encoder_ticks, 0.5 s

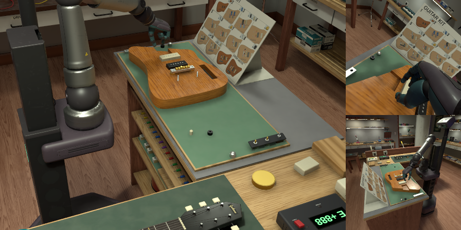R joints -85 12 -51 106 -12 30 39, 460 285 974, 3 7 -100, 99 16 4, 14, tips 15 26 125, 15 68 126, 6 43 74, -10 41 65, -22 39 59. Torso joints 558. Base. Camera -184 -1321 1831, 33 74 -58, 92 -39 2
1083,2188,1471,3255,1912,2388,2486,14,15,26,125,15,68,126,6,43,74,-10,41,65,-22,39,59,558,0,0,2048

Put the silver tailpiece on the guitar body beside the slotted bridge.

1508,2241,1892,3161,2417,2429,1578,15,15,26,125,15,67,126,6,43,74,-10,41,66,-21,39,59,558,0,0,2048
